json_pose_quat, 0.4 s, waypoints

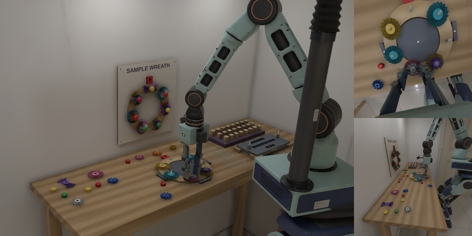R 301 289 820, 0 0 -100, 36 -93 0, 38. Base. Camera -856 788 1490, 88 -33 -35, -33 -94 5
{"arm": {"position": [0.301, 0.289, 0.820], "rotation": [0.002, 0.983, 0.181, -0.002], "gripper": 0.038}, "base": [0.000, 0.000, 0.000]}

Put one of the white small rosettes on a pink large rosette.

{"arm": {"gripper": 0.053}}
